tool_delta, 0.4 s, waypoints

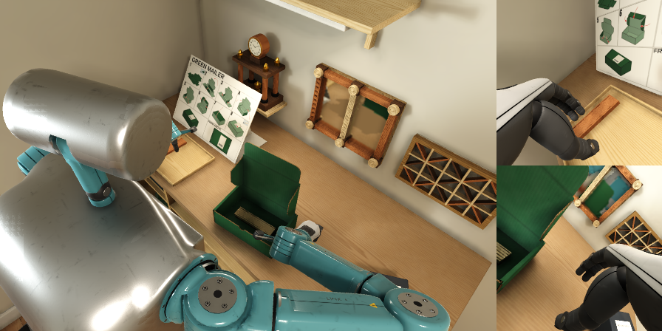R 155 841 484, 6 100 7, 64 -9 76, 68, tips 15 5 124, 21 88 125, 4 88 126. L -292 904 967, 7 98 18, 56 11 -82, 44, tips 15 -17 124, 21 -76 125, 4 -76 126. Base. Camera 1000, 0 73 69, 100 0 0

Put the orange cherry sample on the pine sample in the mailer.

R500500500500500500501t500500500i500500500m500499500 L497435547494485480500t500500500i500501500m500501500
